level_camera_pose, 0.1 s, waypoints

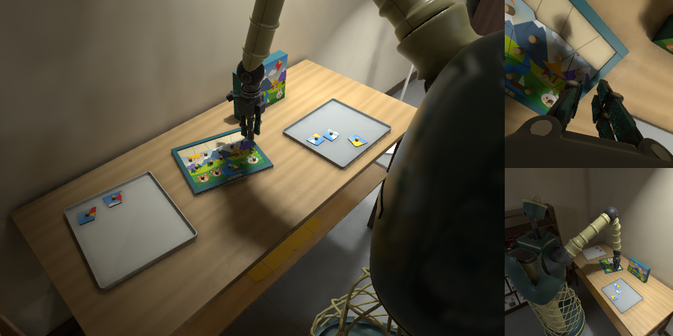R -5 793 1009, 0 100 0, 60 0 80, 23. Base. Camera 859, 0 69 72, 100 0 0
R499698502500600500560500580023 B500500500

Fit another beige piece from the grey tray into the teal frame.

R506697503500600500567500574023
